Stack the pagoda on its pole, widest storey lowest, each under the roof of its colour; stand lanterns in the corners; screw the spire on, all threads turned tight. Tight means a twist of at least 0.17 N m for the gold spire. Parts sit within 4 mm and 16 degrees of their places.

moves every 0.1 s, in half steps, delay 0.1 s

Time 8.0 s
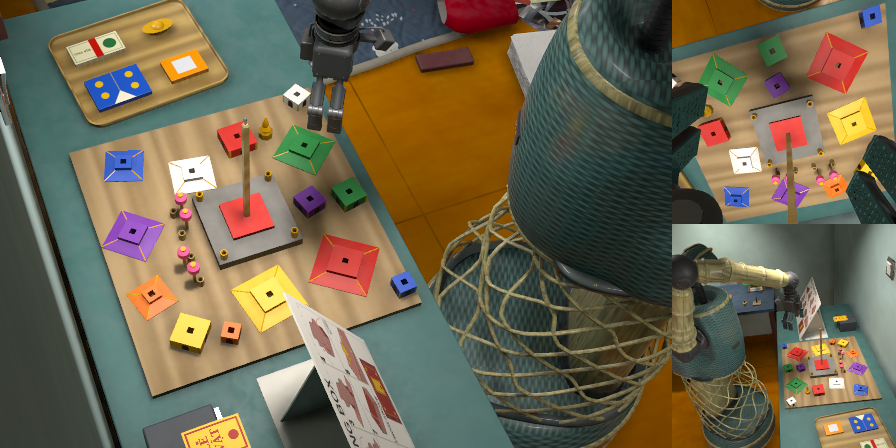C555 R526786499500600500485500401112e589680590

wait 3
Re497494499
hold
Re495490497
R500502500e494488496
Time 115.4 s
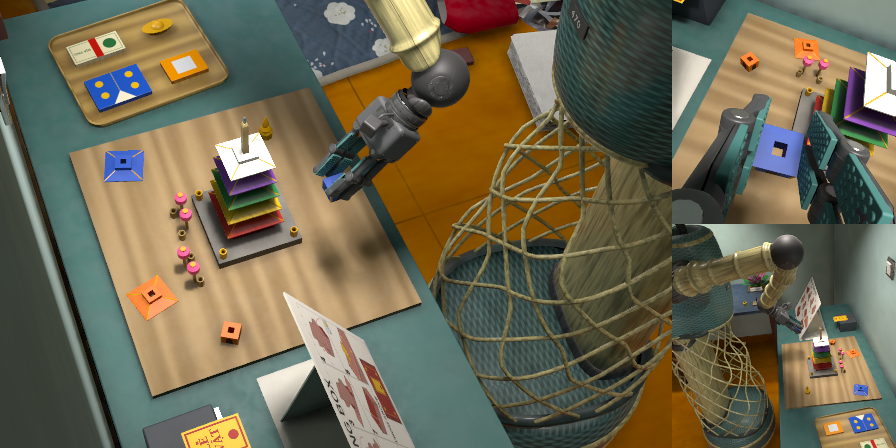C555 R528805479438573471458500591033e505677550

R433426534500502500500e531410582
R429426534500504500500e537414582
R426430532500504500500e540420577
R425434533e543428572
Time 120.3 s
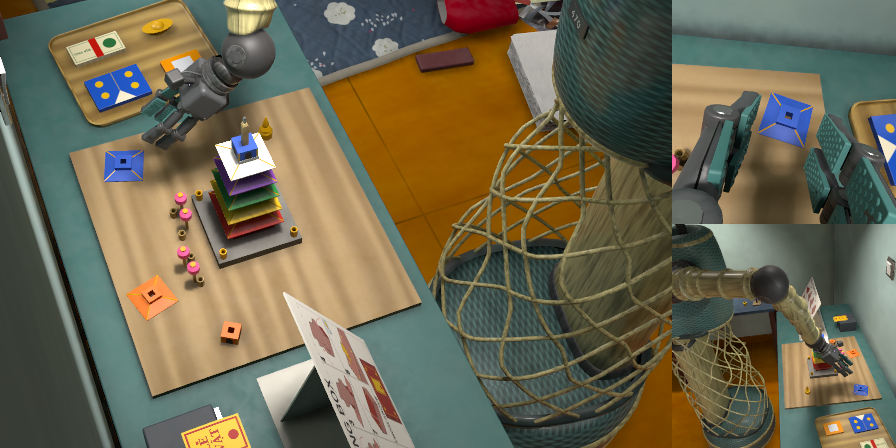C555 R452832520433573492488500599048e505688591

R432554503500506500500e488548470
R442546502e491542471
R460532500501502502500
R477518499
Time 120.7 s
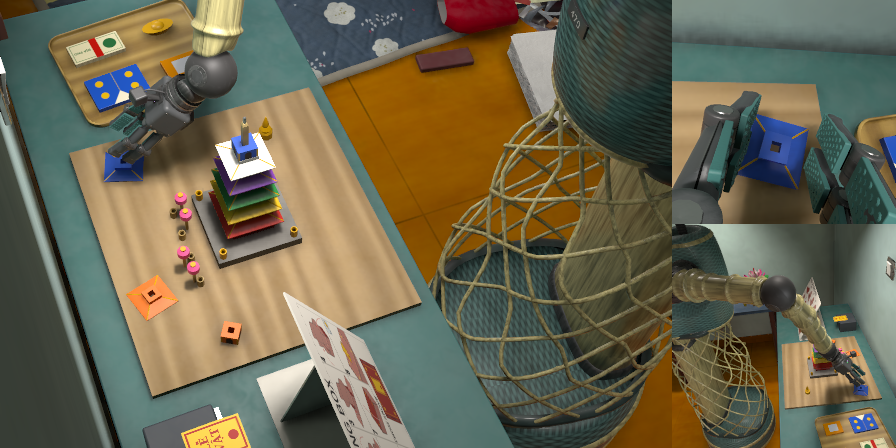C555 R438844521432573494492500600048e503698584

R489506497
hold
hold
hold
R500508500
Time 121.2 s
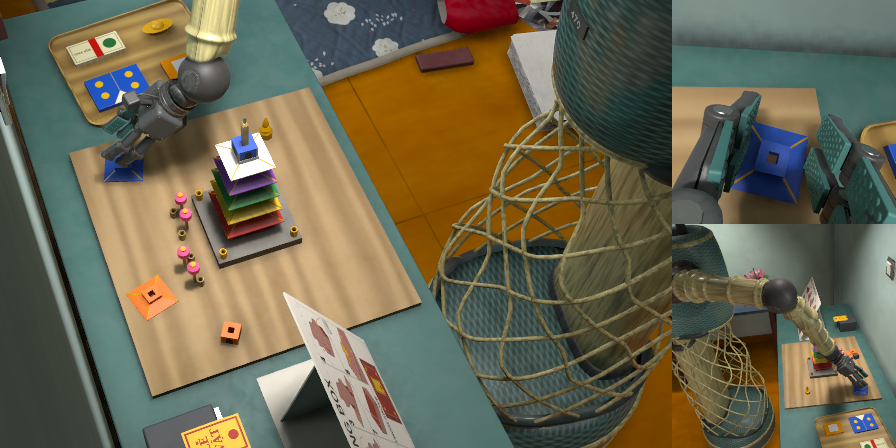C555 R436845521432573495492500600048e502701582

R500518500
R502528499
R502530499
R500524500
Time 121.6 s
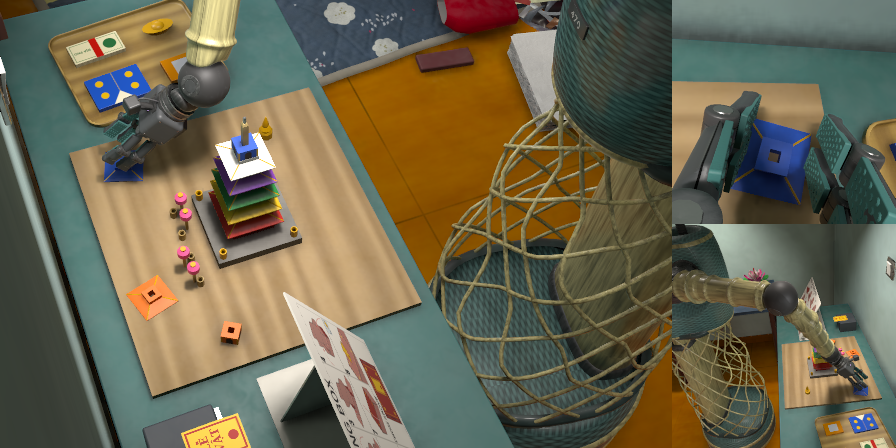C555 R436849521432573495492500600048e502705582

R500516500
hold
R502502499
R502500499500500500479
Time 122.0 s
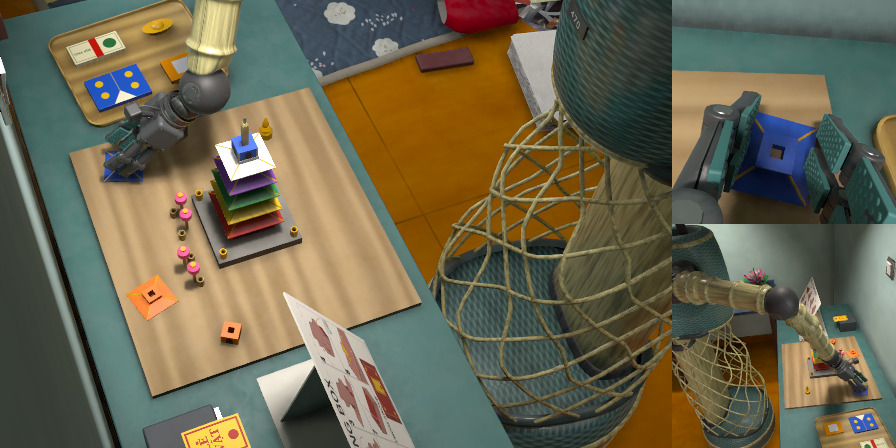C555 R436853521432573495492500600048e502708581

hold
hold
hold
hold
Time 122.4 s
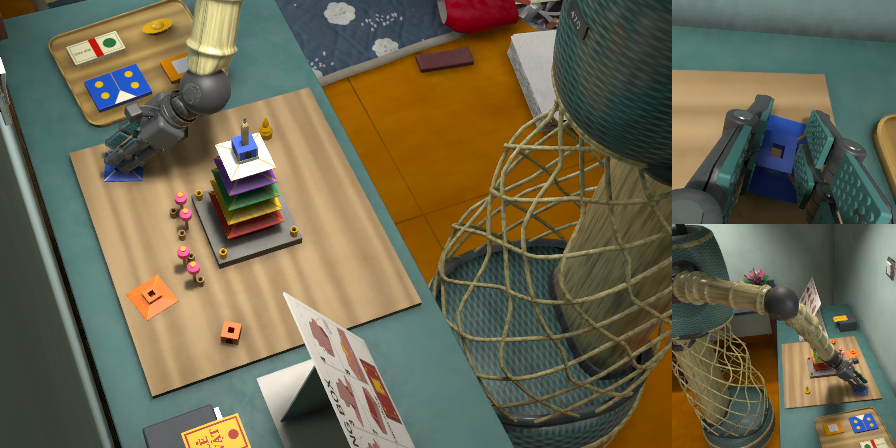C555 R436853521432573495492500600029e502709582

hold
R500482500
R504462499
R515438495500498500500e504444513
R529418491500494500500e508424518
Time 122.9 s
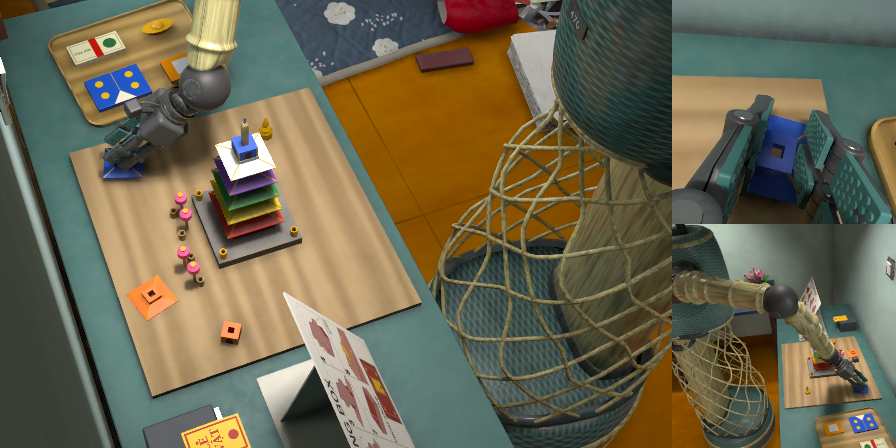C555 R436849521432573495492500600029e502705583

R538408488500492500500e512418523
R546408485499492498500e516416522
R551408483500490500500e518414517
R553410483500490500500
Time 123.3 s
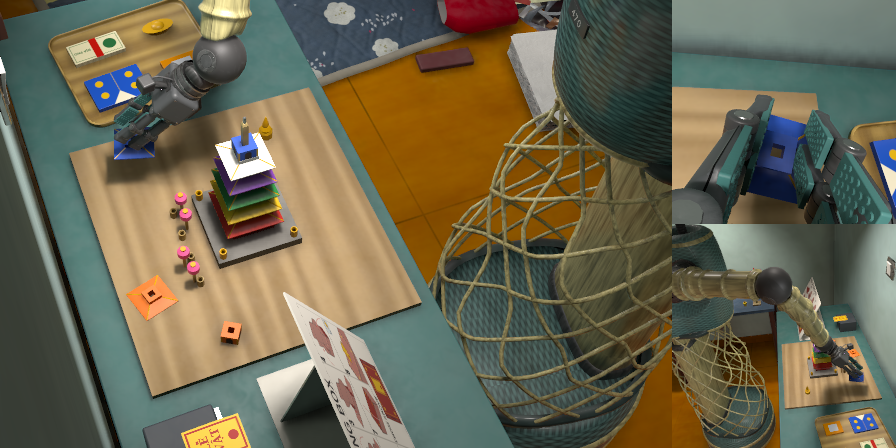C555 R444831519432573491487500599029e504688587

R553412483500492500500
R555412482500492500500
R557414481500490500500e528420510
R558414479499490498500e531420505
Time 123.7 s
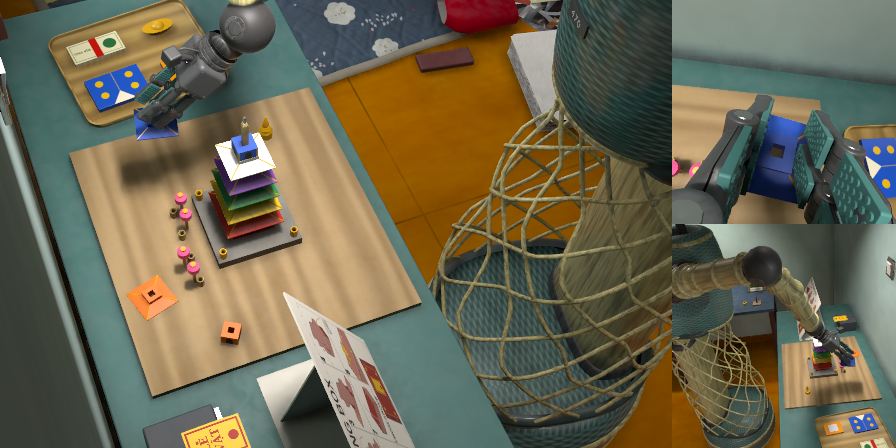C555 R456811515433573486480500598029e510671592

R560416476499492498500
R561418474500492500500
R563422473500490500500
R565426468500490500500e532430489
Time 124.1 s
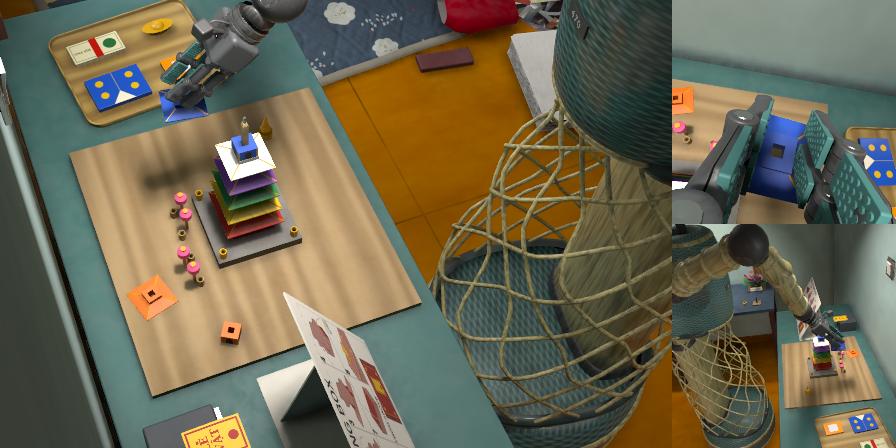C555 R469792510434573481473500596029e517655594

R570436456502490499500e527436474
R573450447502490499500e519452467
R570472443500492500500e507474462
R557490448500492500500e496490457
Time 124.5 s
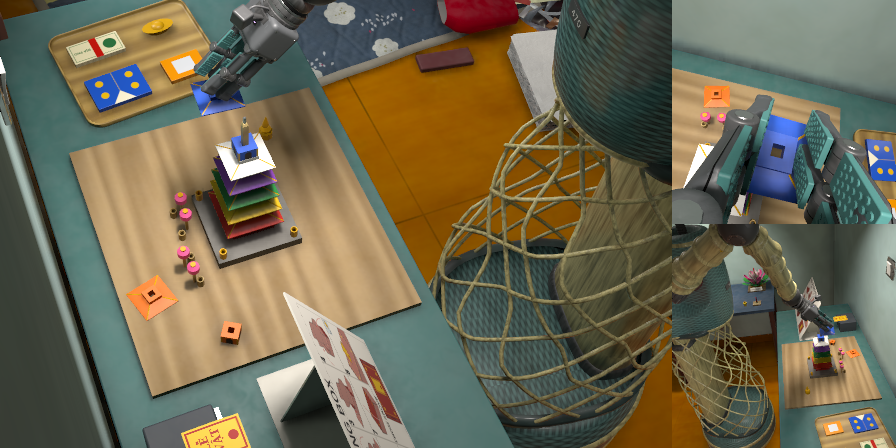C555 R484779502436573477466500594029e522642590

R540504462499494498500e491502465
R524506475
R510504486
hold
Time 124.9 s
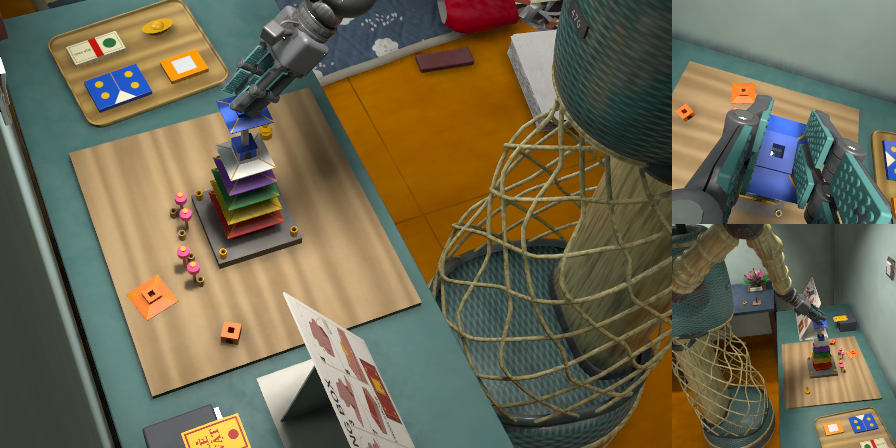C555 R494778493437573474462500593029e521641582

hold
hold
R496508501
R494518502
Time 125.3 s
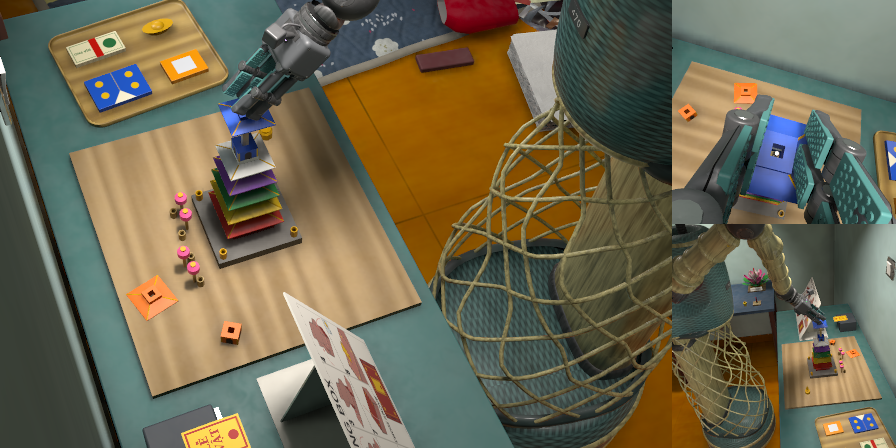C555 R494778493437573474462500593029e521641582

R497524503
R499526503
R500528500
R501534497
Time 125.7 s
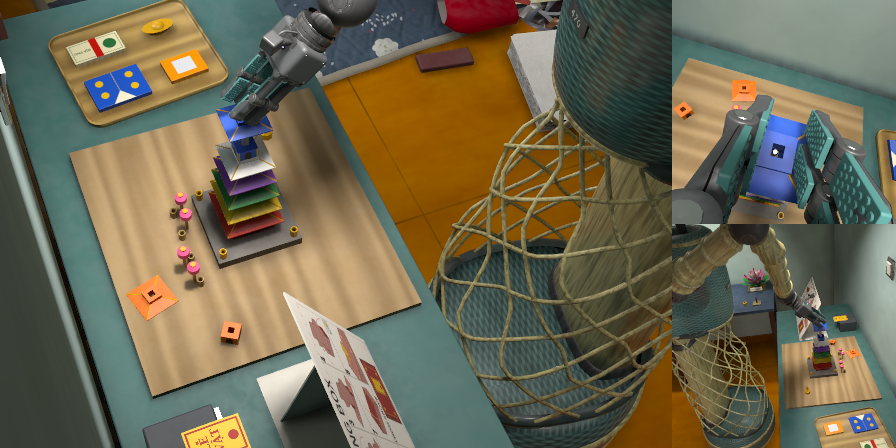C555 R493783493437573474462500593029e518646582

R500544500
R500552500e477546487
R500542500
R500528500500500500511
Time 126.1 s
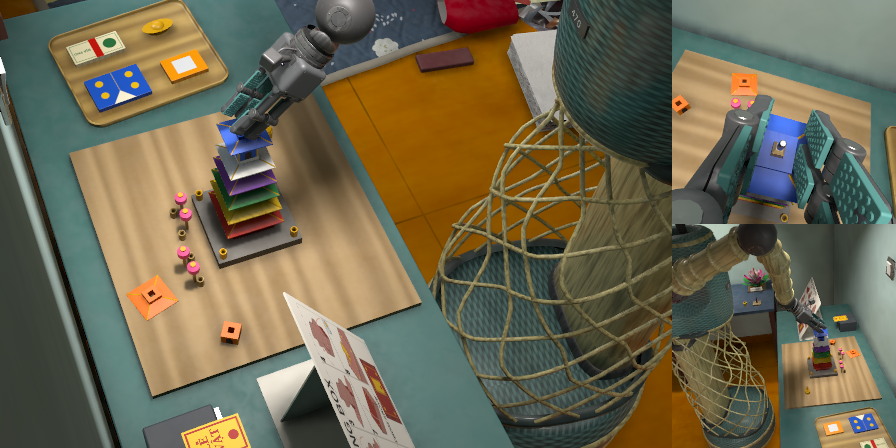C555 R493792493437573474462500593029e513655580

R500512500
hold
hold
R502500499
